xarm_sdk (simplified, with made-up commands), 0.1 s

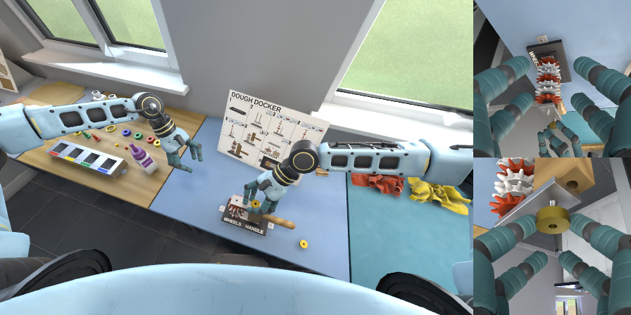R 299 -32 196, -29 50 -82, -86 -50 0, 22, tips 18 -18 131, 19 20 131, -19 14 130, -19 -12 129. L 424 181 220, -21 -37 -91, 87 -50 1, 35, tips 18 25 132, 19 -26 131, -19 -26 131, -19 26 131. Base. Camera 125 5 704, 56 4 -83, 6 -100 0
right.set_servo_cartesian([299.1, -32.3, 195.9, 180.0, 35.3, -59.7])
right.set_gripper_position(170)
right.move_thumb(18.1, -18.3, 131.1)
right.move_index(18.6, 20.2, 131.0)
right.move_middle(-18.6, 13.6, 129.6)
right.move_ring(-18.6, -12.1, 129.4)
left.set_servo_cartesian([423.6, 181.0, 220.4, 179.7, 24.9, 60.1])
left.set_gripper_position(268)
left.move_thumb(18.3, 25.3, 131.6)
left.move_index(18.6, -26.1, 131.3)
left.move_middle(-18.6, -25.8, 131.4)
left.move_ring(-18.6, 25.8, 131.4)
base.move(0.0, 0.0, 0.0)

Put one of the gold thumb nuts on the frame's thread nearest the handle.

right.set_servo_cartesian([299.2, -32.4, 190.9, 180.0, 35.2, -59.7])
right.set_gripper_position(53)
right.move_thumb(18.1, -14.6, 130.0)
right.move_index(18.6, 12.5, 129.0)
right.move_middle(-18.6, 14.0, 129.7)
right.move_ring(-18.6, -12.5, 129.5)
left.set_servo_cartesian([423.5, 180.9, 220.4, 179.7, 24.9, 60.1])
left.set_gripper_position(267)
left.move_index(18.6, -26.7, 131.4)
left.move_middle(-18.6, -25.8, 131.5)
left.move_ring(-18.6, 25.8, 131.5)
